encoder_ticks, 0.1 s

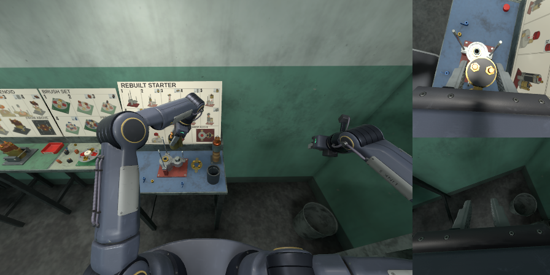R joints 93 42 97 101 101 -59 31, 484 -475 257, 56 -15 -82, -25 -97 0, 33. L joints -15 54 10 61 129 -95 132, 569 164 219, -8 51 -85, 99 15 0, 49. Torso joints 535. Base. Head 0 45. Camera 55 -2 749, 70 0 -71, 0 -100 0
3101,2529,3153,3202,3199,1382,2397,33,1880,2662,2158,2747,3511,967,3547,49,535,0,0,2048,2049,2560

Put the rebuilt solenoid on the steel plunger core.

3101,2529,3153,3203,3199,1382,2397,33,1877,2645,2161,2787,3515,977,3570,39,535,0,0,2048,2049,2560
